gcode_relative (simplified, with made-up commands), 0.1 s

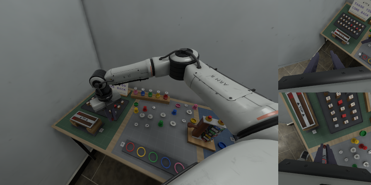R 491 -28 920, 1 1 -100, 24 -97 0, 13. L 429 320 1135, 38 0 -93, 0 -100 0, 49. Base. Head -25 40. Camera 147 -36 1369, 69 -33 -64, -42 -91 0

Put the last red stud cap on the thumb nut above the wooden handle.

T1 G91 G1 X-11.7 Y-19.6 Z16.6 A0.0 B0.0 C0.0 S0.0
